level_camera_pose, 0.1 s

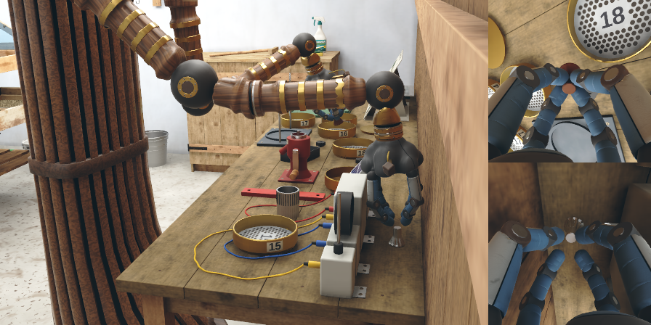R 324 486 1142, 13 99 -4, -48 10 87, 27, tips 0 -24 179, 24 0 179, 0 23 179, -23 0 179. L 311 428 1952, 40 90 17, 14 12 -98, 11, tips 0 15 178, 15 0 179, 0 -15 179, -15 0 178. Camera 555, -1 29 96, 100 4 0
R581621535513599496452510587027t500500500i500500500m500500500r500500500 L578607738540590517514512402011t500500500i500500500m500500500r500500500

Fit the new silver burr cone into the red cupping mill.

R581622536513599496452510587028 L578607738540590517514512402001t500479487i471503481m503530480r528499481
